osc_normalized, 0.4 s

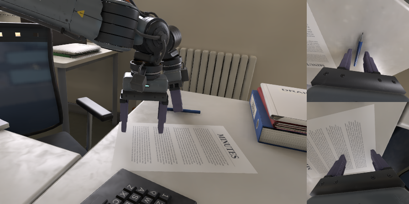R 503 -61 39, 0 0 -100, -97 -26 0, 75. L 567 148 21, 25 3 -97, -12 99 0, 36. Base. Camera 608 -538 291, -16 92 -36, 98 20 7

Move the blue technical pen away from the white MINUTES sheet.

[0.000, 0.000, 0.000, 0.000, 0.000, 0.000, -0.60, 0.002, -0.002, -0.029, 0.000, 0.000, -0.007, 0.22, 0.000, 0.000, 0.000]
